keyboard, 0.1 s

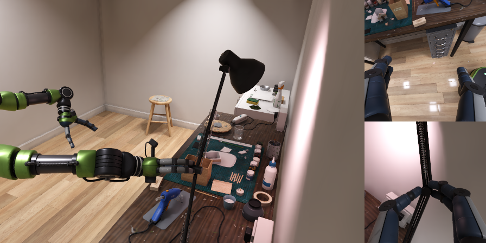R 50 450 677, 99 -11 -10, -14 -63 -76, 13, tips 0 -15 143, 12 14 144, -12 18 145. L -459 655 1216, 68 71 -19, -49 25 -83, 126, tips 0 75 145, 12 -74 147, -12 -74 147. Camera 1601, 2 41 91, 100 -6 0

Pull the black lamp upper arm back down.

R> d8 f8 w16 k3 j1 x13
